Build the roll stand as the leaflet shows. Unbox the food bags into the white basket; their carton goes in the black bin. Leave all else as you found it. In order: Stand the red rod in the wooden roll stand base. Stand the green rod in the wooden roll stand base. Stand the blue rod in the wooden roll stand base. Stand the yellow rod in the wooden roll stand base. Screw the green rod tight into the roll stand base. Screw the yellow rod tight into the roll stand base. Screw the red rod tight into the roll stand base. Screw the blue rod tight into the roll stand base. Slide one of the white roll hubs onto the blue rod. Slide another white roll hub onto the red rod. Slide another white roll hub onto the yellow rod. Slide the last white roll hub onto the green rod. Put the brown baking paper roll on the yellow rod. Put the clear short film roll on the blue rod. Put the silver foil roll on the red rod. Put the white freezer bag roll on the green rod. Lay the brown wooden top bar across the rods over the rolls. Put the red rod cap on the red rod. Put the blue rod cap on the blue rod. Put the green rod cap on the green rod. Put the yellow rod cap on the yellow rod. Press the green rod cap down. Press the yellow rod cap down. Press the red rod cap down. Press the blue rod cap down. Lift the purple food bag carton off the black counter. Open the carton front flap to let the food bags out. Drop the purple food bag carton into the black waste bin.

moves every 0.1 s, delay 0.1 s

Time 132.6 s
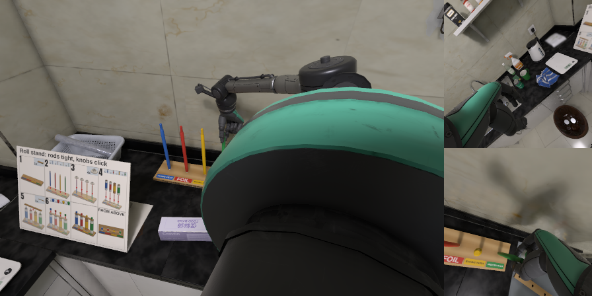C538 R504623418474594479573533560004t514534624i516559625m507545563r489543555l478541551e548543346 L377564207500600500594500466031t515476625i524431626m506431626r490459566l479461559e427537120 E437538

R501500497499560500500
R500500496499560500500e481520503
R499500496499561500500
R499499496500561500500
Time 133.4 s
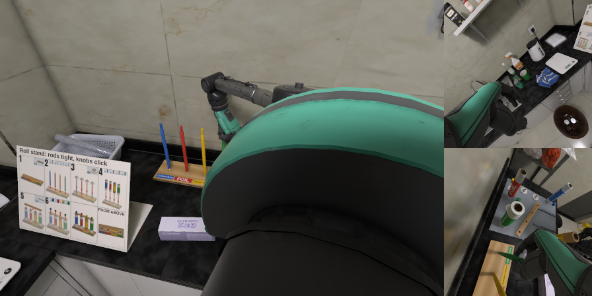C538 R504623417473594520578534448004t514534624i516560625m507545563r489543555l478541551e536555348 L377564207500600500594500466031t515476625i524431626m506431626r490459566l479461559e427538120 E437538

hold
R500500500500498501500t503508498i501493498
R500500500500496501500t501503499i500498499
R500499501500489500500t500499500i500501500
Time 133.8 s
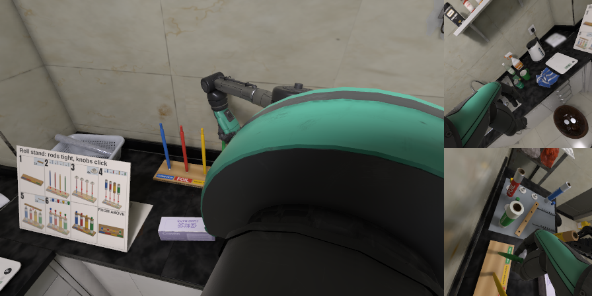C538 R504623417472594519579534449004t515533624i516560625m507545563r489543555l478541551e536555347 L377564207500600500594500466031t515476625i524431626m506431626r490459566l479461559e427538120 E437538

R500499502500480500500t500499500i500501500
R500500502500464500500t500498500i500501500
R501500503499450500500t500497500i500502500
R500500503499442500500
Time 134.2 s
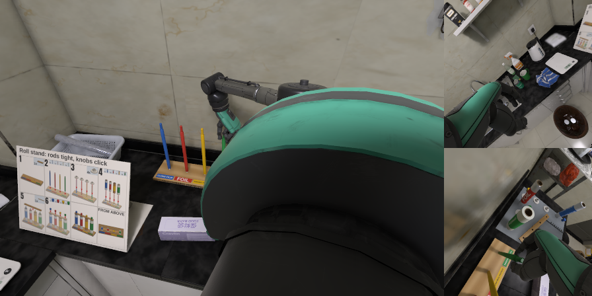C538 R504623417466594500594534500009t514531624i515563625m507545563r489543555l478541551e541552347 L377564207500600500594500466031t515476625i524431626m506431626r490459566l479461559e427538120 E437538

R499500503500441500500
R499500503500440500500t500499500i500501500m500499505r500498504l500499504
R498499503500440499500m500499504l500499503
R497499502500440499500m500499507r500498507l501498505
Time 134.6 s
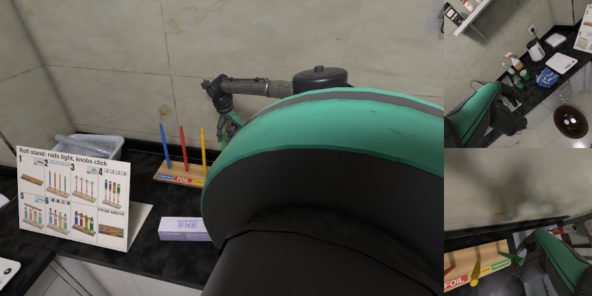C538 R504623418479594475562533571010t514529624i515565625m507544567r490541559l478540554e547544346 L377564207500600500594500466031t515476625i524431626m506431626r490459566l479461559e427538120 E437538

R497500501500440500500t501499500r500500504l501500503
R497500501499440500500m500501504r500500502l500501503
R497499500500441500500m500500502r500500502l500500502
R496499500500441500500m500500502l500500502
